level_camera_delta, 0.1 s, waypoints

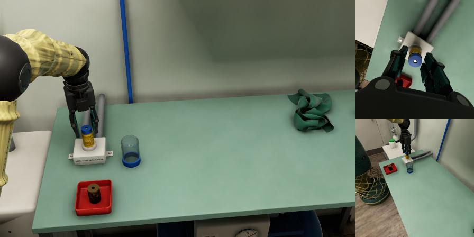R -289 801 998, 0 100 0, 94 0 34, 43. Camera 1824, 0 61 79, 100 0 0

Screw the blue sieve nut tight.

R501501500500427500500
